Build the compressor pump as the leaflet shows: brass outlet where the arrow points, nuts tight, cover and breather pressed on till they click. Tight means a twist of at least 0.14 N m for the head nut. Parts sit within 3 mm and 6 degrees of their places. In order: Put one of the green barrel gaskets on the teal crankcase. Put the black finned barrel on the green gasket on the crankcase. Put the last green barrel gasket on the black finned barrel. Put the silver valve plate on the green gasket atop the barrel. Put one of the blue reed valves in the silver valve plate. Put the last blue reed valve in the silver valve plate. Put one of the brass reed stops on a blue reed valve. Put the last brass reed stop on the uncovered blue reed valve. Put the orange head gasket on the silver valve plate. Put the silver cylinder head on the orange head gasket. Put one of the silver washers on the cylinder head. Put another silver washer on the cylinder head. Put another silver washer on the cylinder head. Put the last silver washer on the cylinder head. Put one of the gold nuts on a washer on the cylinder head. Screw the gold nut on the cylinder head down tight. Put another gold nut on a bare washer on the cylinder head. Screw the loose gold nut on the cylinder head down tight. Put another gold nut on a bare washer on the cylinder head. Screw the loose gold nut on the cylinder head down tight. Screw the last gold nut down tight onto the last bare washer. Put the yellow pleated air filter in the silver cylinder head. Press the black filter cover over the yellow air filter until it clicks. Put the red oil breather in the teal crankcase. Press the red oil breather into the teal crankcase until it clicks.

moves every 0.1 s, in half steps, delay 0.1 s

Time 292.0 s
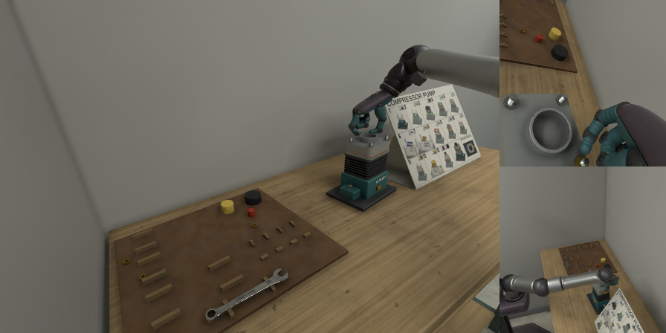C523 R585562431500600500401500517006t516531607i521561608m506544568r490541561l478540555e638526347

Rt501501500i498502500m500500504r500500502l500500502
Rm500500505l500500502
Rr500500502l500500502
Rt501500500i499500500m500500502r500500502
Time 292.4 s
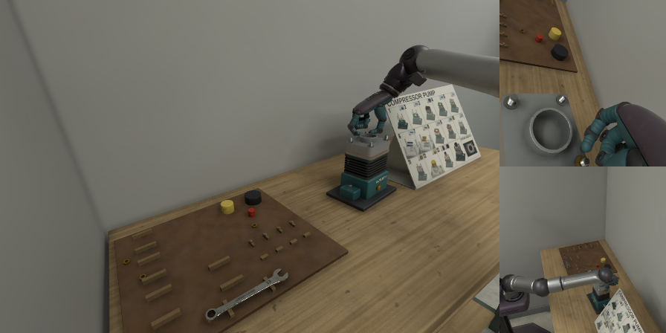C523 R585562431500600500401500517007t517531606i519563608m506543572r490541563l478540557e638526347

Rl500500502
Rm500500501r500500502
Ri499500500r500499501
Rr500499501
R499498496500490500500
R500496498502468500500
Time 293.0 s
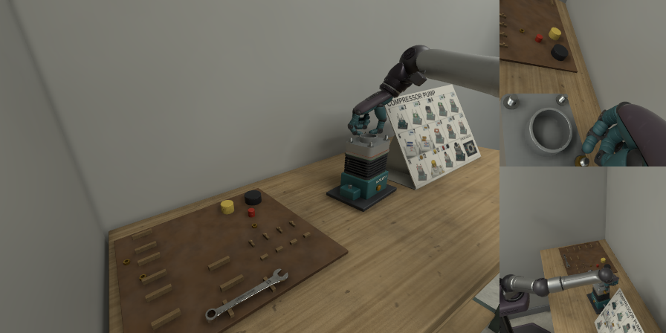C523 R585562431500600500401500517007t518531606i518563608m507543574r490540566l478540559e638526347

R498498498504448501500
R497498497511436502500
R497498495517436502500
R500496492526436505500
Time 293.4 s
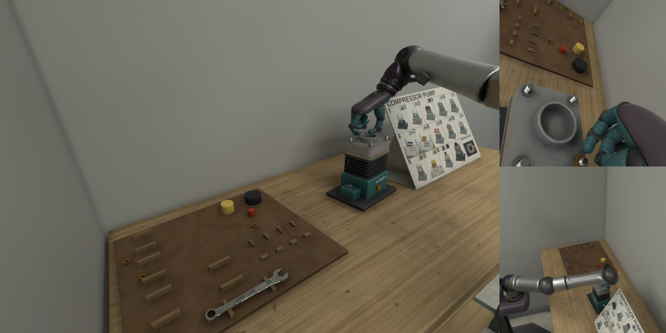C523 R584562432499600504401500488007t518531606i518563608m507543574r490540566l478540559e630530352

R500496492524450505500
R501498494515468505500
hold
hold
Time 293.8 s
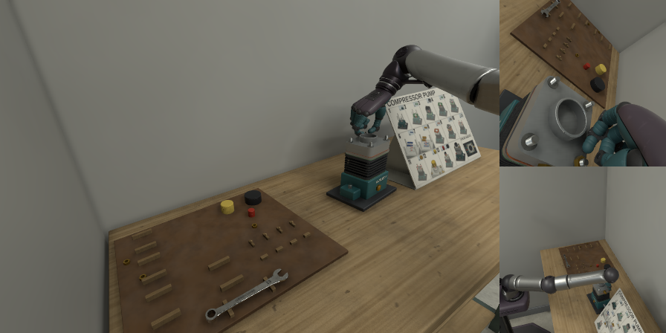C523 R584561431494599515408500462007t518531606i518563608m507543574r490540566l478540559e626531354

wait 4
R502500498
hold
hold
Rt500505500i501495500
hold
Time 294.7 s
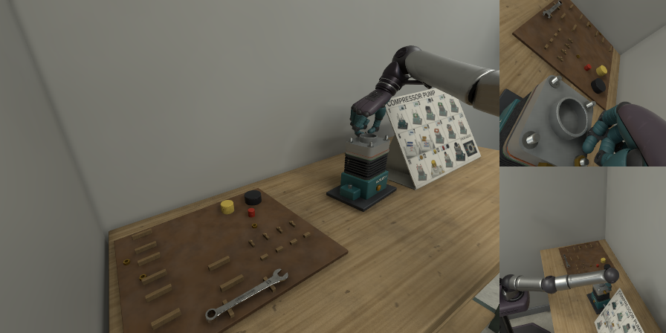C523 R584561431494599515408500461007t518531606i518563608m507543574r490540566l478540559e626532354

Ri501494500
Rt500498500i500494500
Rt501502497i501495497
Rt502513492i503487491m500500498r500500498l501500498
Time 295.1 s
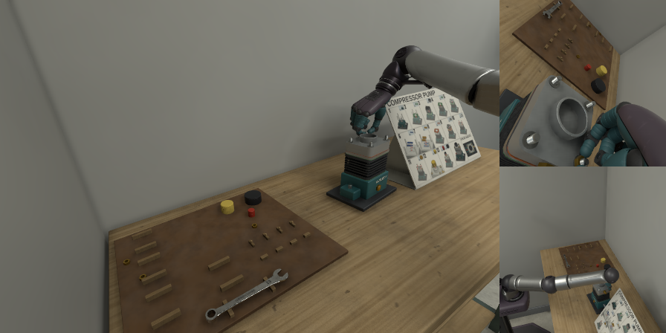C523 R584561431494599515408500461002t517533607i518557609m507543574r490540566l478540559e626532354

Rt503523486i505481485m500500497r500500497
Rt503524484i505478483m500500497l501500497
R502500498498506498500t504526483i506476482m500500497r500500497
R502500498491516496500i506476481m500500497r500500497l501500498
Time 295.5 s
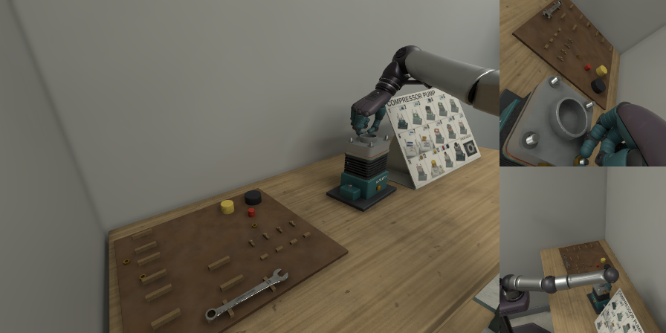C523 R584561431494599515408500461001t518534606i518557608m507543571r490540563l479540557e626532354

R502502498487526495500m500500497r500500497l500500498
R502502500484532493500t504526482m500500497r500500497l500500498
R502504500483534496500
R502504502483534496500m500500497r500501497l500501498
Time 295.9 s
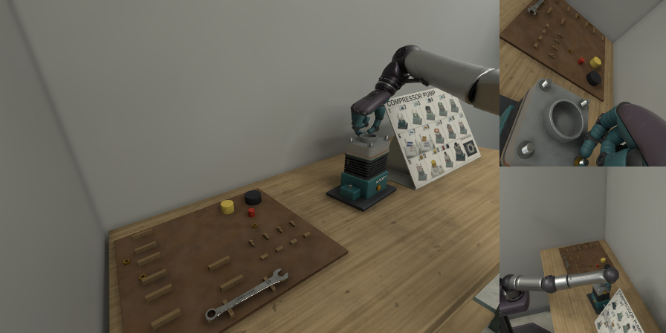C523 R584561431498600508403500474001t516534607i518558609m507544567r491540559l479540554e625531354

R502504502485534497500
R502504500491534498500e539496489
R502504500496534499500m500501498r499501499l500501498
R504504499500534500500
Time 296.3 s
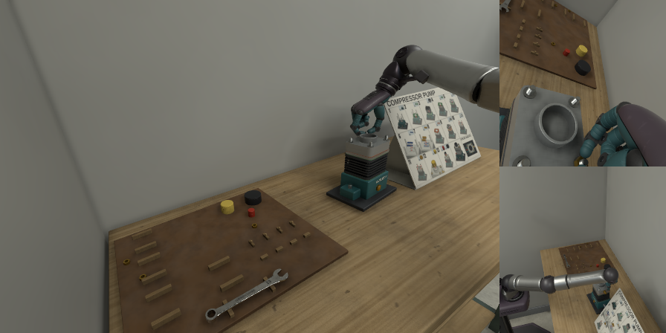C523 R584561431500600500400500496001t516534607i518558609m507544564r490541557l479541552e630530352

R504504499500534500500
R504504499500534500500r500502499
R504504499500528500500
R504504499500518500500
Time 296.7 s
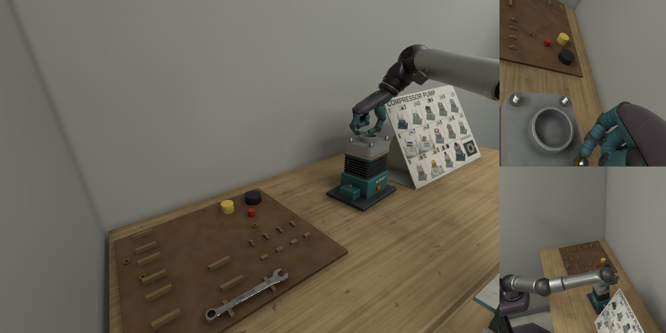C523 R584561431500600500401500512002t516534607i518558609m507545563r490542556l478541551e636528349

hold
hold
hold
Rt503514492i503486491
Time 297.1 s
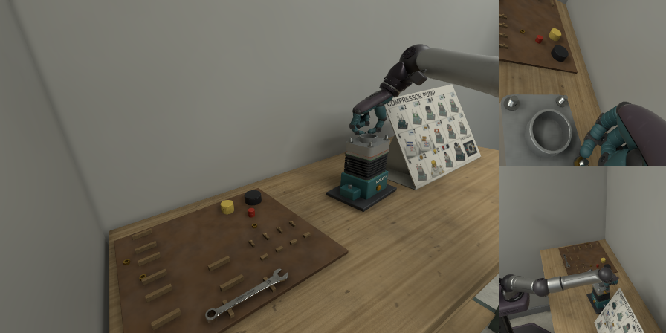C523 R584561431500600500401500517002t515534607i518558609m507545563r490543556l478541551e638526348

Rt499500500i500499500
Rt500498500i500502500
Rt500495500i500504500
R502502500t500494502i500505500
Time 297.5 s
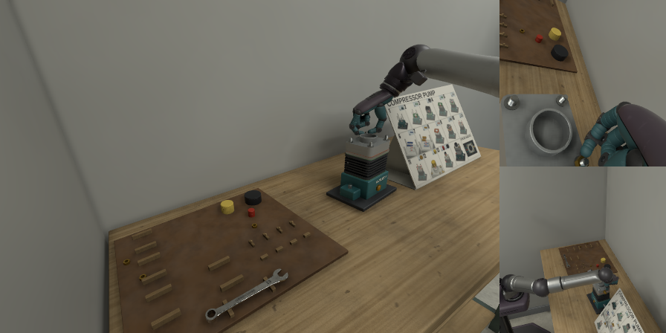C523 R585562431500600500401500517004t515533607i518559609m507545563r490543556l478541551e638526348

Rt500498500
Ri499504500m500500501
Rt501501499i499501499m500499505r500499502l500499501
Rt502501499i500500499m500498507r500498506l500498505
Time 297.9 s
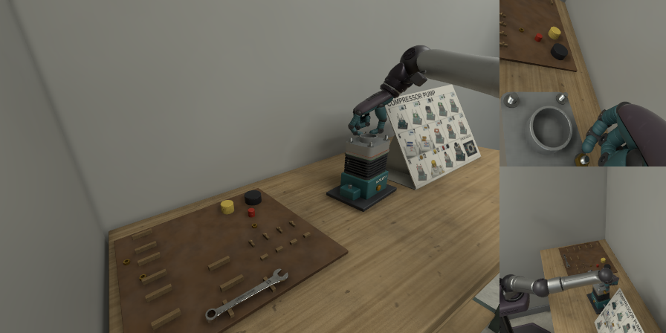C523 R585562431500600500402500517009t515530607i518564609m507544564r490543556l478541551e639526348

Rm500499507r500499504l500499504
Ri500499500m500500506r500497504l500500504
Rr500498504l501499504
Rl501499504
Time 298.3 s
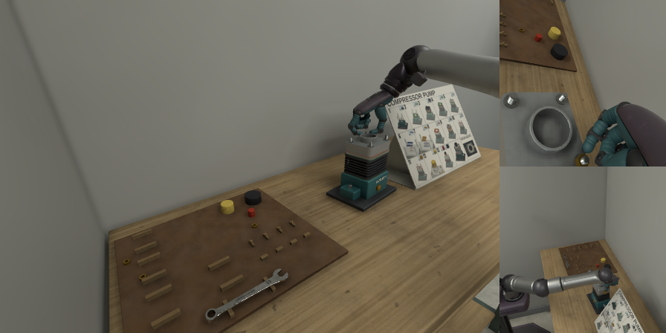C523 R585562431500600500402500517008t517530606i518563608m507543572r490540562l478540556e639526348

hold
Rr500501501
Rm499500501r500501501l500500501
R500498498500498500500r500501501
R499498496500480500500r500500501
R497496497500462502500
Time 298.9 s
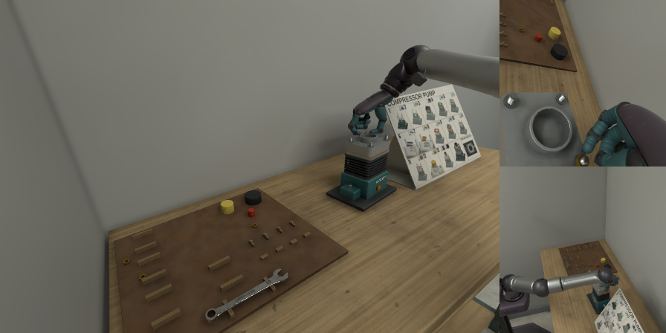C523 R585562431500600500401500517007t517531606i518563608m506543574r490540565l479539560e639526348

R497498497500462502500
R498498498
hold
hold
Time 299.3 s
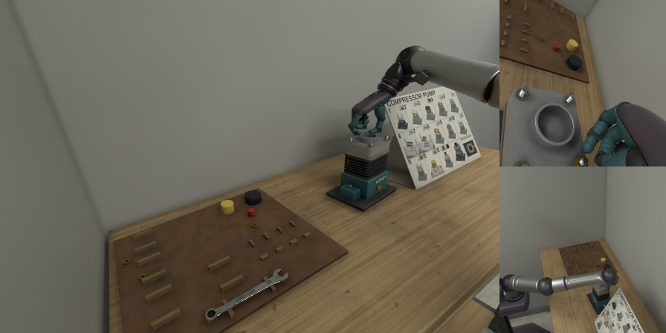C523 R584562431499600500400499499007t517531606i518563608m506543574r490540566l479539560e632530352

hold
hold
Rt501505501i501495500
hold
Rt500504500i500495500
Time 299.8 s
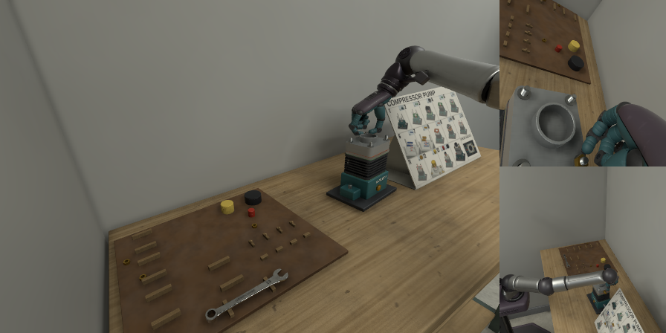C523 R585562431500600500400500498004t518533607i518561608m506543574r490540566l479539560e631530352

Rt500497500i500495500
Rt500502497i501495497
Rt502513492i503487491m500500498r500501498l500500498
Rt503522486i505480484m501500497r500500497l501500497
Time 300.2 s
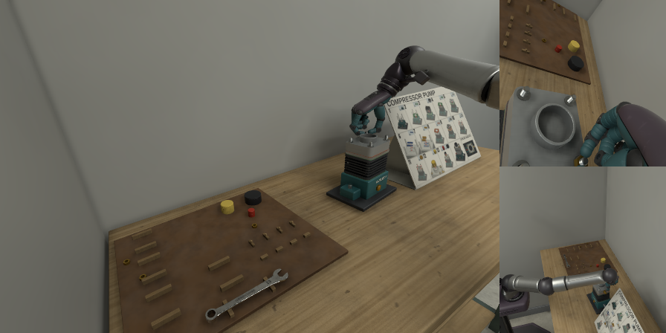C523 R584562431500600500400500498002t518533606i519558608m506543574r490540566l479539560e631530352

Rt503524485i505478483m501500497r500500497
R499498496500504500500t503525484i505476482m500500497r500500497l501501497
R499500496500514498500m500500497r500500497
R499500496500522498500m500500497r500500497l500500498
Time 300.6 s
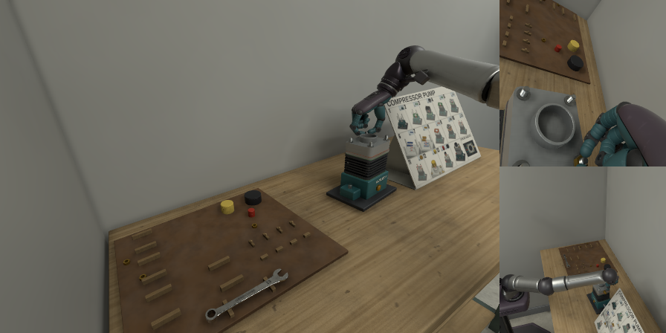C523 R584562431500600500400500500001t518534606i519558609m506543570r490540562l479540556e631530352

R501502496500528498500i505476481m500500497r500500497l500500498
R502502498500528500500
R502502498500528500500t504525482i505476480m500500497r500501497l500501498
R502502498500528500500
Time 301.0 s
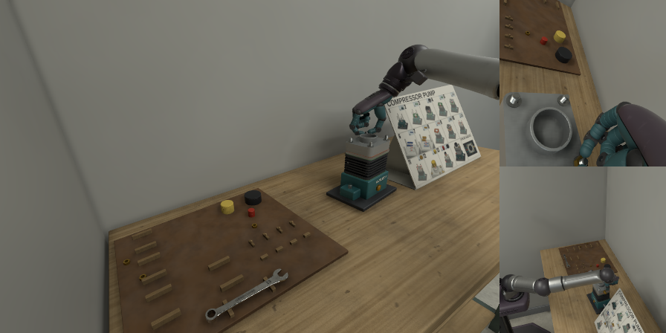C523 R585561431500600500401500514001t516535607i519558609m506543567r491540559l479540553e636527349

R502502498502530500500
R502502498502530500500t506525482m500501498r499501499l500501499
R502502500500530500500
R502502500500530500500
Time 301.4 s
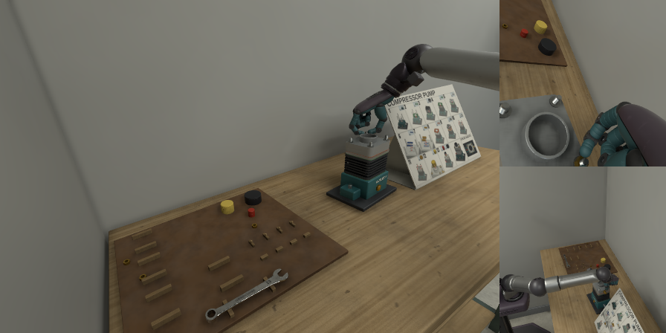C523 R585561431500600500405500530001t515534607i519558609m506544564r490541557l478541552e641523345

R502502500500530500500m500501499r500502499e520482479
R502502500500526500500
hold
hold
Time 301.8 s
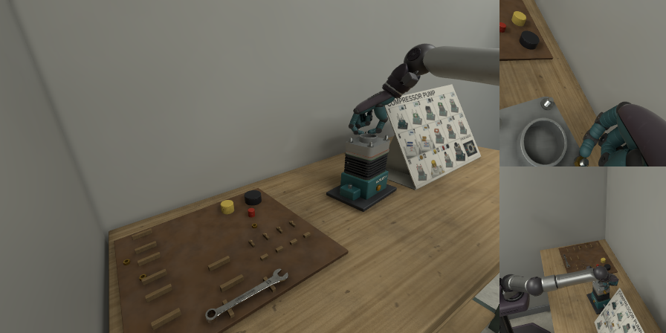C523 R585561431500600499410501544002t514534607i519558609m506545563r490543556l478541551e644520342

hold
hold
Rt504514492i502486491
Rt499500500i500499500
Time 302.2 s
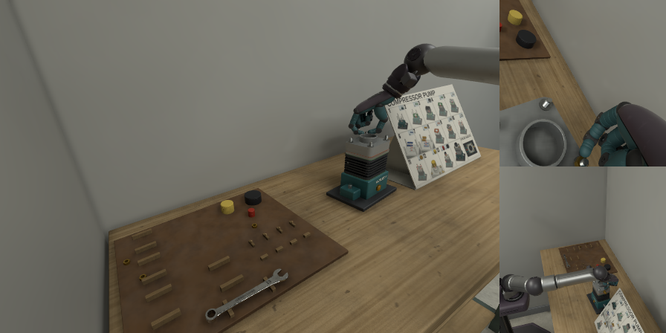C523 R585561431500600499411501546002t514534607i519558609m506545562r490543556l478541551e644519341

Rt500498500i500502500
Rt500495501i500505500
Rt500495500
Rt500497500i499505500m500500501r500499501l500500501
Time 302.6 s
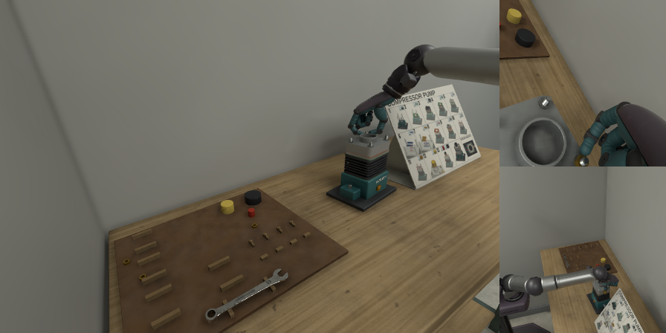C523 R585562432500600499411501546007t514531607i519561609m506545562r490543556l478541551e644519341

Rt501500500m500499503r500499502
Rt501501500i499501500m500499504r500498502l500499502
Rt502501499i500499499m500499506r500497503l500500503
Ri500499499m500500506r500499506l501498504
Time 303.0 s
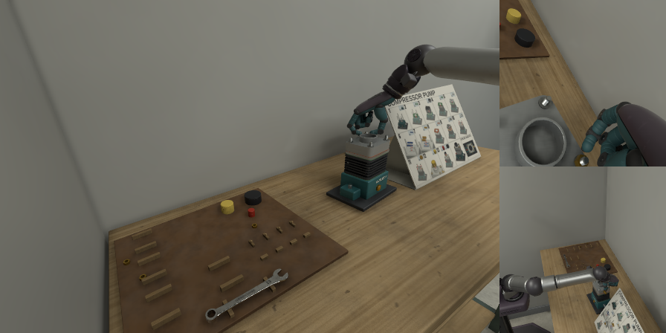C523 R585562431500600499411501546009t515530607i518564609m506544566r490541558l478541553e644519341

Rt502501500m500500506r500500505l500500503
Rm500500504r500500504l500500502
Rm500500503l500500502
Rr500500502
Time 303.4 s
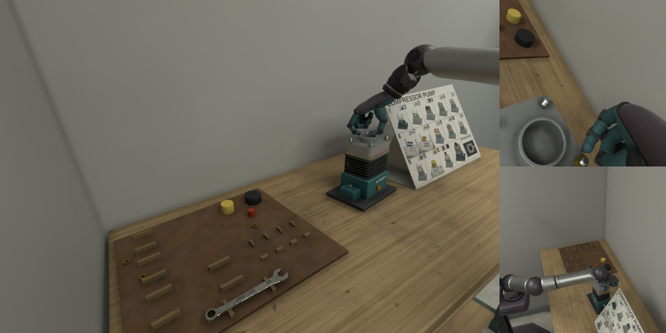C523 R585562431500600499411501546008t517531607i518564608m506544573r490540564l478540557e644519341

Rr500500502
Rl501500501
R499494496t500497500i499502500
R499482496l500499501
R499466496l500499501
R492454493
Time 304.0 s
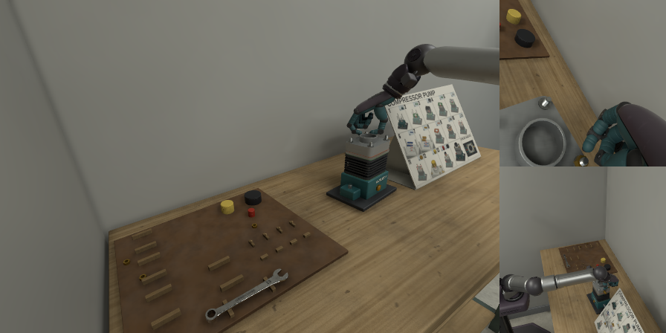C523 R585561431500600499411501546011t517528607i517565608m506544574r490540566l478539559e644518341

R483450487
R452464468502502500500
R421486448
R397512431e493468479
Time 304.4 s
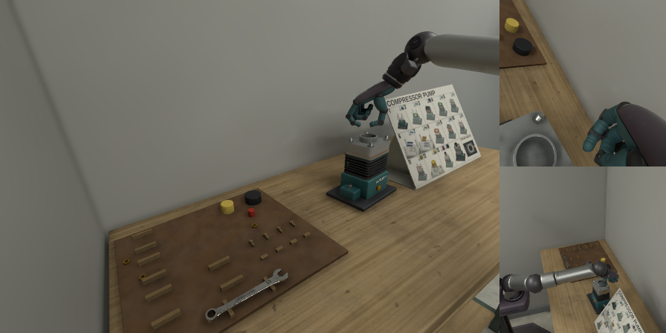C523 R582554430500600500412500547011t517528607i517566608m506544574r490540566l478539560e642516340

R389530426
R389540426
R390544428
R390546428
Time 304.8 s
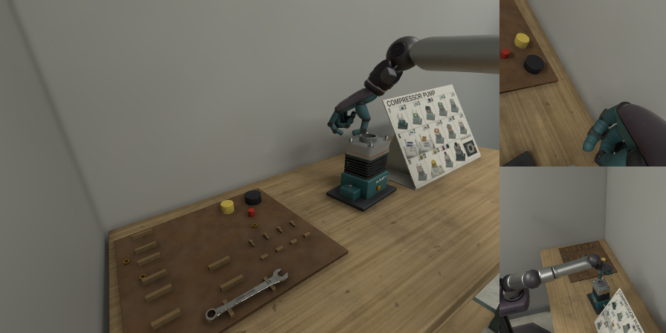C523 R564558419501600500412501547012t517528607i517566608m506544574r490540566l478539560e640510336

R389546426e465480498
R391546426500502502500
R391546426
R390546428
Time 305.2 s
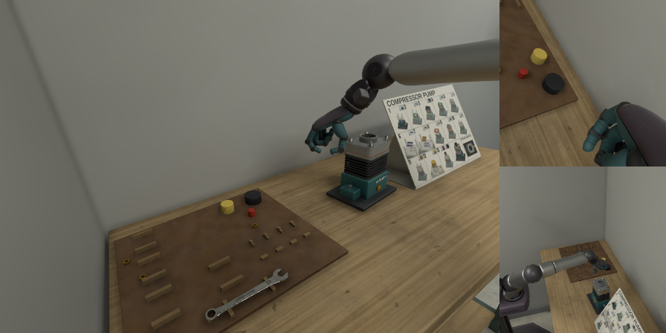C523 R545566407501600500412501547012t517528607i517566608m506544574r490540566l478539560e634506335

R390546428
R390546428e428486506
R392546428e423488505
R392546428e417490504
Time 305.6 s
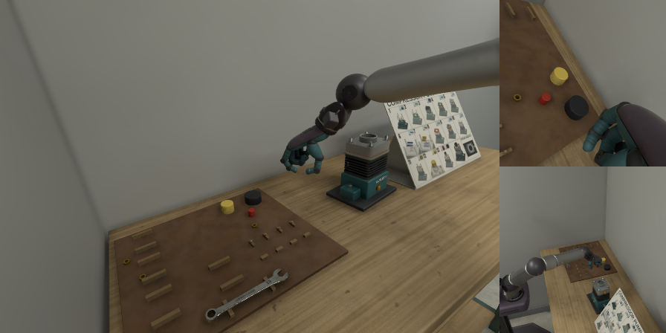C523 R526574395500600500412500548012t517528607i517566608m506544574r490540566l478539560e623502336

R392546428e410492499
R395544431e409494497
R406540437e413498495
R437526457e439500495
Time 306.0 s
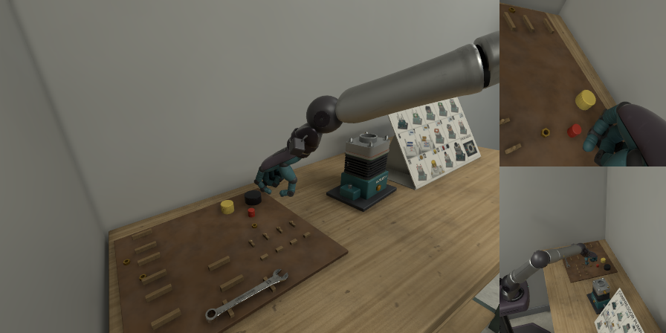C523 R505583382500600500412500548012t517528607i517566608m506544574r490540566l478539560e605501336

R468512476e469500497
Re492500500
R502498500500502502500
hold
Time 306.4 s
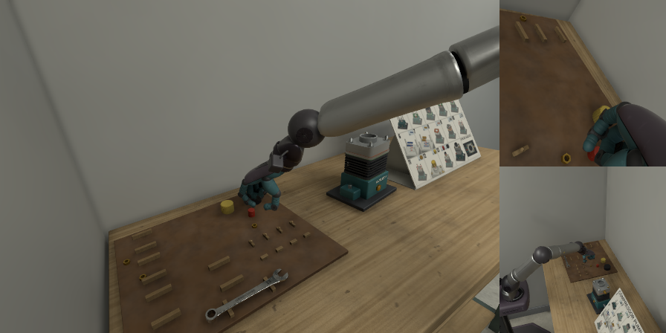C523 R499585378500600500412500548012t517528607i517566608m506544574r490540566l479539560e601501336

hold
hold
R493514508
R485532516
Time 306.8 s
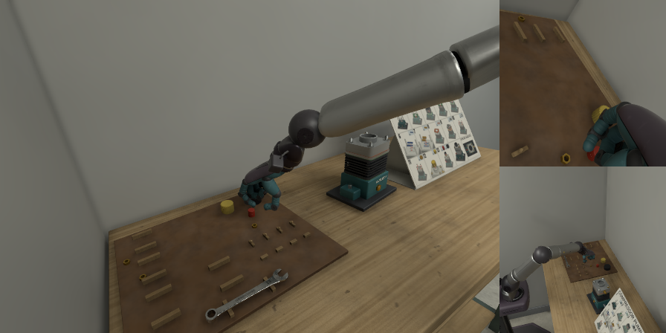C523 R499586378500600500413500549012t517528607i517566608m506544574r490540566l478539560e601501336

R477548524500502498500
R475552524
R482550518
R490546510
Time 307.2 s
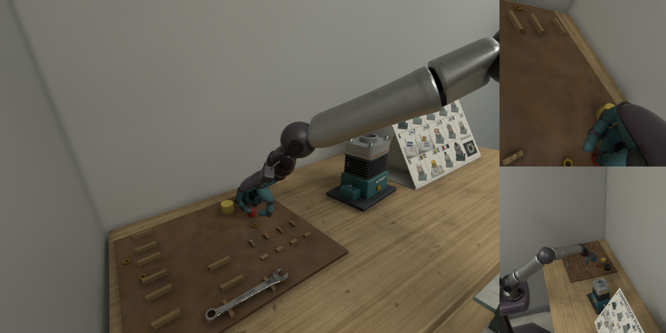C523 R494594382501600500413501549012t517528607i517566608m506544574r490540566l478539560e594506340

R497542505
R500540502e488518511
R500534500e490516510
R502526500e493512508
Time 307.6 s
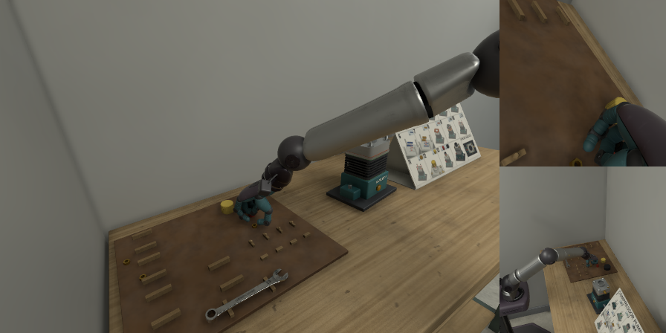C523 R494601383501600500413501549012t517528607i517566608m506544574r490540566l478539560e592509341

Re495506503
hold
R502500498
hold
Ri500501500
hold
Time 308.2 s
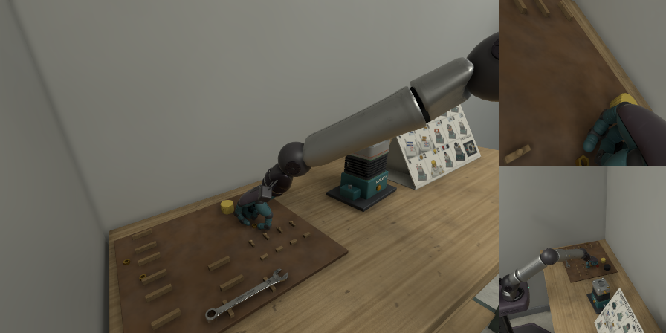C523 R494604383500600500413500549012t517528607i517566608m506544574r490540566l478539560e591510342

Rt500505500i500495500
hold
hold
Rt500502500i500495500
Ri500495500
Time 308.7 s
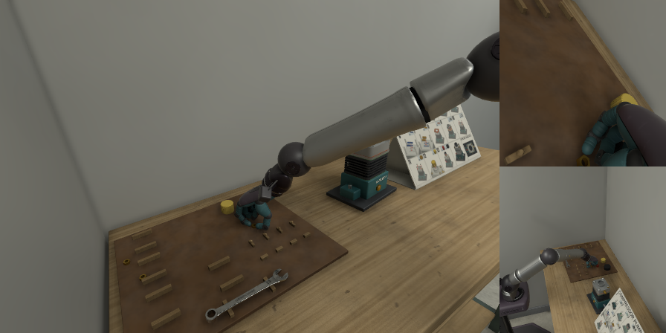C523 R494604383500600500413500549005t517533607i518561608m506544574r490540566l478539560e591510342

Rt500502500i500495500
Rt500499499i500499499
Rt501501498i501498498m500500499r500500499l500500499
Rt501503497i501496497m500500497r500500497l501500497
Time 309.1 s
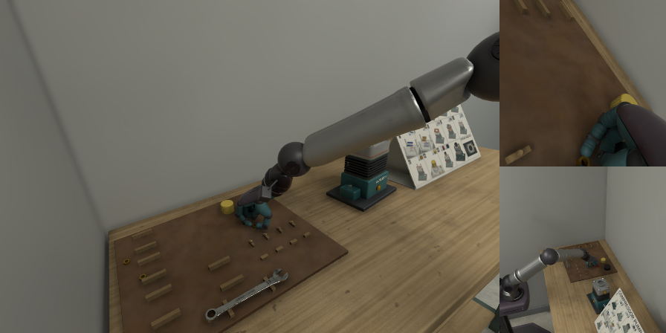C523 R494604383501600500413500549003t517533607i518559608m506544574r490540566l478539560e591510342

Rt501505498i501495498
R502494500m500500497r500500497l501501497
R502490500t500505498i501494498m500500497r500500497l501501497
R502482500m500500497r500500497
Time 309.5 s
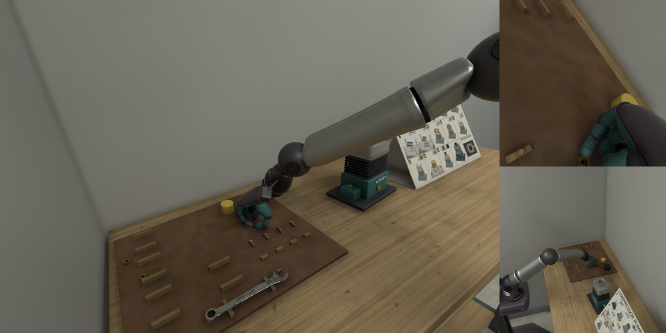C523 R494604383501600500413501549002t518534606i519558607m507544570r490540562l479540556e591510342

R502472500t500506497i501494497m500500497r500500497l500500498
R502472500m500500497r500500497l500500498
R502480500
Rm500500497r500501498l500501498
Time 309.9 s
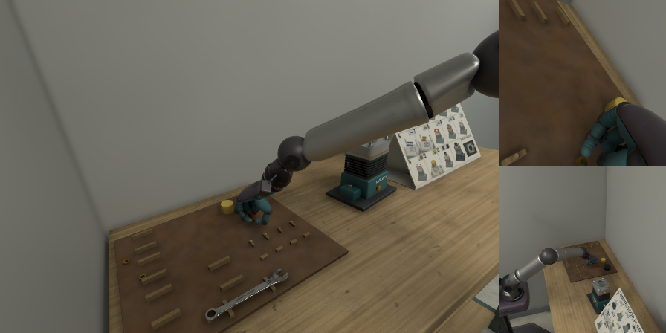C523 R494600383500600500413500549002t518534606i519558608m507544566r491540559l479540553e592509341

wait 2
Rm500501498r499501499l500501499
hold
R502498502
Rt501506498i501493497r500502499
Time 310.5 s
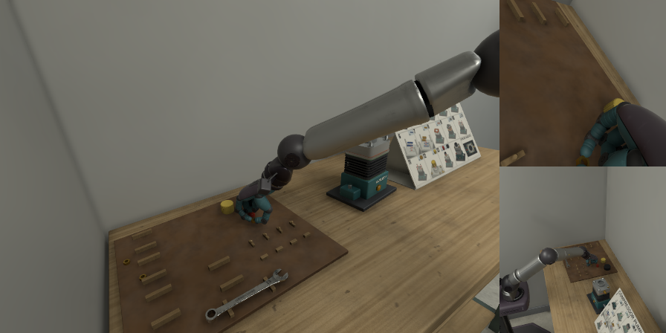C523 R494599383501600500413500549002t518534606i519558608m507545563r490541557l478542551e593508341

hold
hold
hold
R537480508
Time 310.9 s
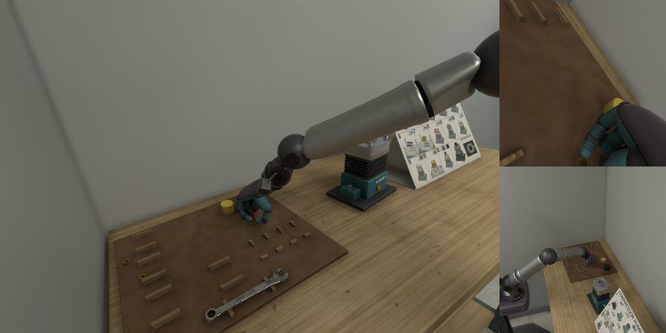C523 R494599383501600500413500549002t518534607i519557608m507545562r490543556l478542551e593509341

R570462519500502500500e567482497
R601446529e595476493
R611442531e603480492
R614442532
